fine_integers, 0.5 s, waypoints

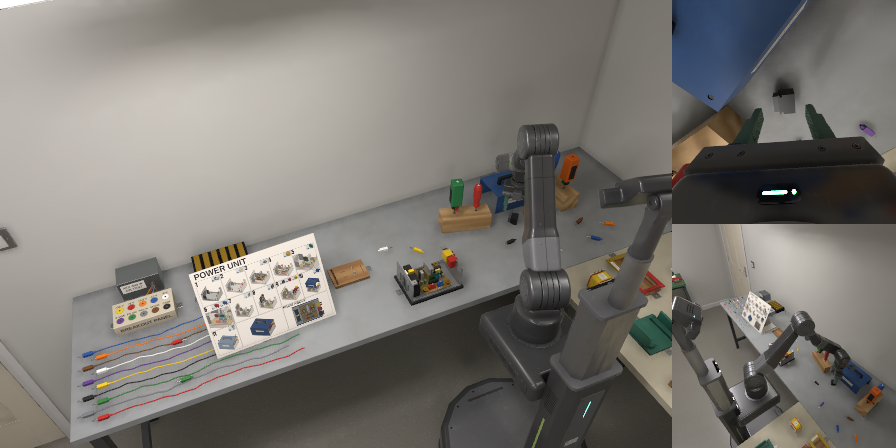R 548 -250 68, 0 0 -100, -68 -73 0, 61. Base. Camera -732 833 1470, 71 -20 -67, -33 -94 -8
54839,-25010,6760,-29212,11489,76,6069,0,0,0

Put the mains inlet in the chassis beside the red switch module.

54934,-24951,1987,-29212,11492,73,5069,3,17,0
